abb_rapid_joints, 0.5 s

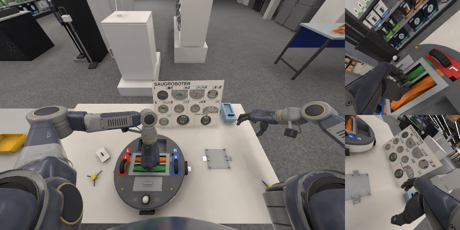R joints 93 85 -98 95 114 -57 -53, 413 -385 167, 0 0 -100, 71 70 1, 82, tips 15 -2 125, 24 95 125, 6 95 125, -10 41 66, -22 39 60. L joints 33 75 -107 102 109 -89 -114, 261 104 96, -4 -5 -100, 100 -2 -4, 0, tips 18 -37 124, 28 -51 124, 7 -51 124, -10 -43 56, -22 -42 51. Torso joints 613. Base. Head 0 52. Camera 107 -2 667, 61 0 -79, 0 -100 0
T_ROB_R: MoveAbsJ [93.2,85.3,-97.7,95.1,113.6,-56.9,-52.7], vmax, fine, tool0;
T_ROB_R: g_MoveTo 81.7;
T_ROB_R: Set_thumb [15.4,-1.8,124.5];
T_ROB_R: Set_index [23.8,95.1,125.3];
T_ROB_R: Set_middle [6.1,94.9,125.4];
T_ROB_R: Set_ring [-10.1,40.6,65.7];
T_ROB_R: Set_little [-21.5,38.7,59.7];
T_ROB_L: MoveAbsJ [33.2,74.7,-107.0,101.9,108.8,-88.7,-113.5], vmax, fine, tool0;
T_ROB_L: g_MoveTo 0.0;
T_ROB_L: Set_thumb [17.9,-36.7,123.6];
T_ROB_L: Set_index [27.8,-51.3,124.0];
T_ROB_L: Set_middle [6.9,-51.2,124.1];
T_ROB_L: Set_ring [-10.2,-43.3,55.8];
T_ROB_L: Set_little [-22.1,-42.2,51.1];
Set_torso [612.9];
Set_base [0.0,0.0,0.0];
Set_head [0.1,52.0];

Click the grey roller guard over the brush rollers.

T_ROB_R: MoveAbsJ [93.2,85.2,-97.8,95.0,113.6,-56.8,-52.8], vmax, fine, tool0;
T_ROB_R: Set_thumb [15.5,-1.7,124.5];
T_ROB_R: Set_index [23.8,94.8,125.2];
T_ROB_R: Set_middle [6.1,95.1,125.4];
T_ROB_R: Set_little [-21.3,38.7,59.7];
T_ROB_L: MoveAbsJ [33.2,75.0,-106.7,102.0,109.1,-89.1,-113.4], vmax, fine, tool0;
T_ROB_L: Set_thumb [20.8,-73.7,103.8];
T_ROB_L: Set_index [19.3,-36.5,116.4];
T_ROB_L: Set_middle [4.4,-34.9,114.2];
T_ROB_L: Set_ring [-10.4,-42.8,55.2];
T_ROB_L: Set_little [-21.5,-41.7,51.1];
